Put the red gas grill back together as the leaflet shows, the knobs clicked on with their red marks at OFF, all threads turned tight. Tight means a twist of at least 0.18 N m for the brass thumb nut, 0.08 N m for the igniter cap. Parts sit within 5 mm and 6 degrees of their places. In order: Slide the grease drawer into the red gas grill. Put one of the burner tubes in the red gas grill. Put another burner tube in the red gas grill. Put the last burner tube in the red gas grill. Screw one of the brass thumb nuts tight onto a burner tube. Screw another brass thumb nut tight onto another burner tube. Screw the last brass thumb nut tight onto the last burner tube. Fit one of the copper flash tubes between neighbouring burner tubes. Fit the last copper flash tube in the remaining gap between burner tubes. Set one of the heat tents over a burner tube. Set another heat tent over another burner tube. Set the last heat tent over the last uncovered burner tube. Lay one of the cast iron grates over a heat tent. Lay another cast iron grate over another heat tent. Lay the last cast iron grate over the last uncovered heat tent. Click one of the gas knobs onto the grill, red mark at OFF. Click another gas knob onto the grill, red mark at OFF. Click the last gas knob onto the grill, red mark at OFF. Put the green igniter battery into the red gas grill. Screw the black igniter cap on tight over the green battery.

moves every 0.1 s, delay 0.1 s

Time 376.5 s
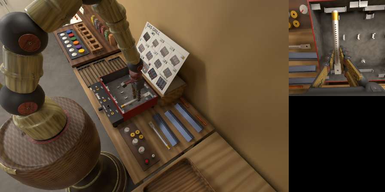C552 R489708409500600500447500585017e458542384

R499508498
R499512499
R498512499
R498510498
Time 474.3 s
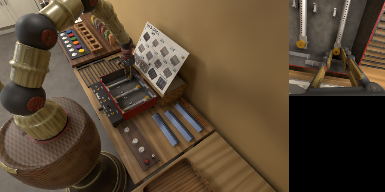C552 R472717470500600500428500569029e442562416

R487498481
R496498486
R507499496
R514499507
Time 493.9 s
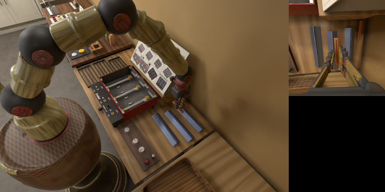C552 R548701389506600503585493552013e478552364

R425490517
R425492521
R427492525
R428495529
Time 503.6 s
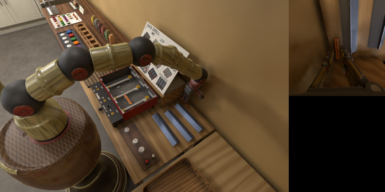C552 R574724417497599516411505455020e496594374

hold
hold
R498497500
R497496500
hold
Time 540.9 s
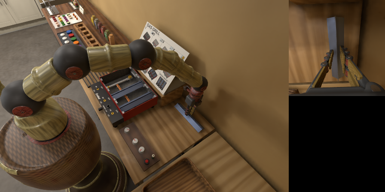C552 R573729393500600500585500553022e495592368

R498500500
R498499500
hold
hold
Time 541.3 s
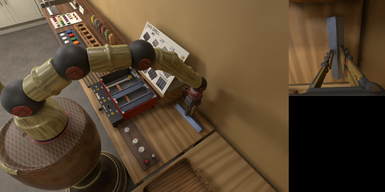C552 R573730393500600500585500553020e495593368

hold
hold
hold
hold
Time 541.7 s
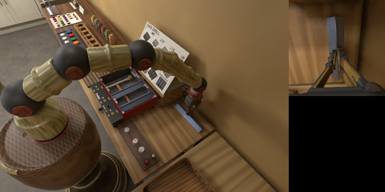C552 R573730393500600500585500553003e495593368

hold
hold
hold
R498479500
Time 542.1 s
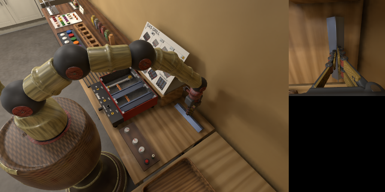C552 R573730393500600500585500553002e495593368

R498460500
R500439500
R498432499500500501500
R499426500500498501500
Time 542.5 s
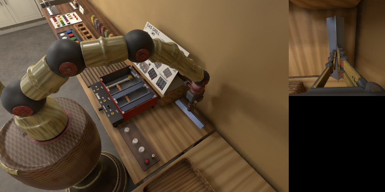C552 R573714393501600500585499553002e493583367

R499425500500495501500
R499427500500486501500
R499429500499478500500
R496433500499472500500
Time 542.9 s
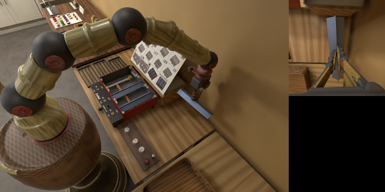C552 R573686393500600500578499563002e487565365

R491437499499469500500
R478447498500466501500
R466456497500465501500
R454467496499464501500
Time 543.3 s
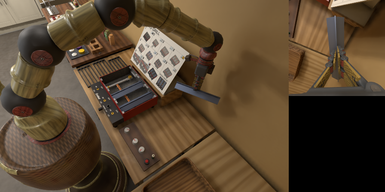C552 R568664393501600501544499590002e479550362

R448475496499464500500
R444484497499464500500
R442489498499464501500
R440494500499465501500
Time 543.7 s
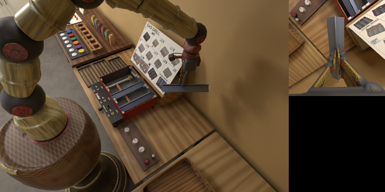C552 R548656391501600500496500600002e463534359

R438497501500467501500
R434500503500471501500
R431502505500477501500
R429505509500486501500
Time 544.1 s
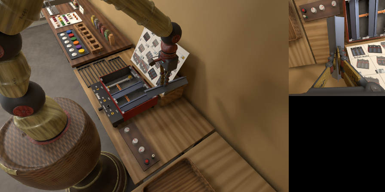C552 R523656392501600500455500589002e447524357

R428508512
R428510515
R430511518
R432513523
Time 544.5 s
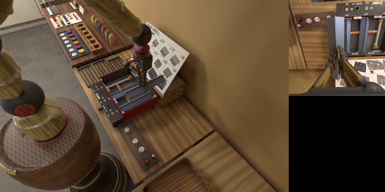C552 R495659396501600500447500585002e432518356

R434515528
R438516534
R443516540
R449518547
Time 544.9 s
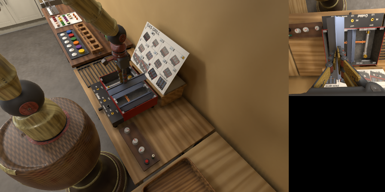C552 R470666408501600499447501585002e421517359

R456519553
R465521558
R475523562
R486526564
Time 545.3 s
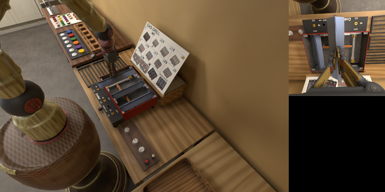C552 R453674429501600499447501585002e419521372

R495529563
R501531554
R505532541
R505528525
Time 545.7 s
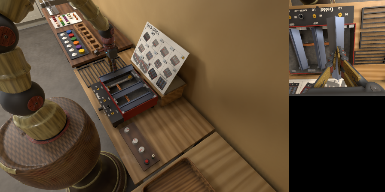C552 R451687452500600499447501585002e422533392

R504523512
R502513503
R501504500
hold
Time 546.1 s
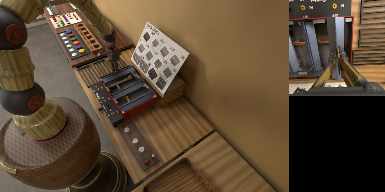C552 R452695457500600500447500585002e425541400

hold
hold
hold
hold
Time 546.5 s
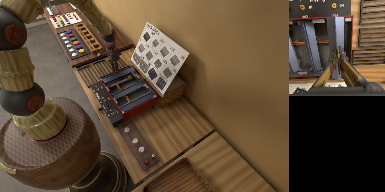C552 R452695457500600500448500585002e425541400

R501498497
R502498497
hold
hold
hold
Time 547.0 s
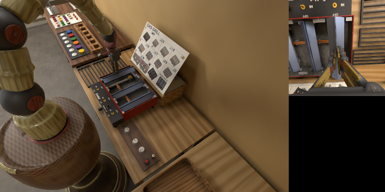C552 R453695457500600500448500585002e426541400

R499501499
R498503498500499500500
R498505498
R500506498
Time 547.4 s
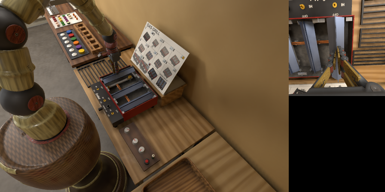C552 R452696457500600500447500585002e426542401

R500513498
R500519498
R500521498
R500517500
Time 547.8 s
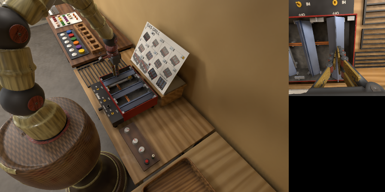C552 R452703457500600500447500585002e427545403

R500513499
R499510498
R500506497
R500503498
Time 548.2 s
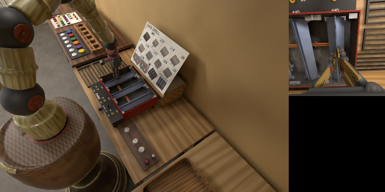C552 R452709457500600500447500585002e428550406

hold
hold
R500500499500500500510
R500500499500500500508
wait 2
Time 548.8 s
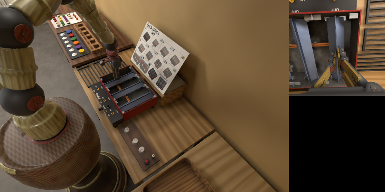C552 R452709457500600500447500585002e429550407

hold
hold
hold
hold
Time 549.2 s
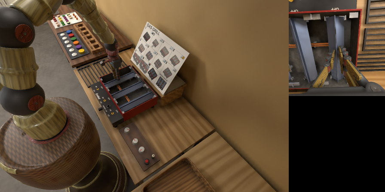C552 R452710457500600500447500585014e429551407

hold
hold
hold
R500488499
R500478499
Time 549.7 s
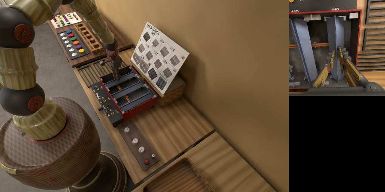C552 R452710457500600500447500585014e429551407

R498471502
R494474504500498500540
R488479516500491500540
R481487528500483500540
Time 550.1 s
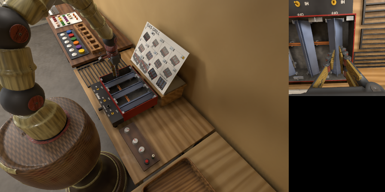C552 R451701458500600500446500584014e426545403

R472496541500473500540
R466503548500465500540
R464506551500460500540
R465508550500457500540
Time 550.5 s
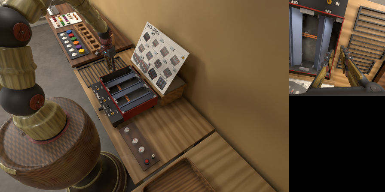C552 R441699473500600500421500562026e420547410

R467512547501455500535
R468516546501455501500
R469523544501457501500
R471529541501459500500
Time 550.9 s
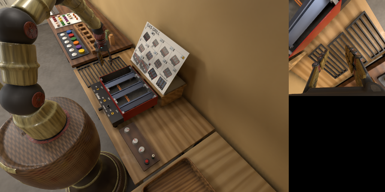C552 R428704493500600499400500506061e413558421

R477535532501465500500
R485536522501472500500
R492532511501480501500
R497525503502487501500
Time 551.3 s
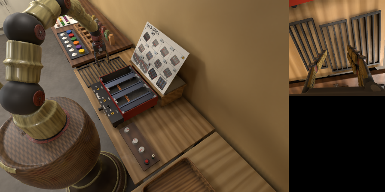C552 R418717507500600498409500458069e408574432

R500513500502494500500
hold
hold
hold
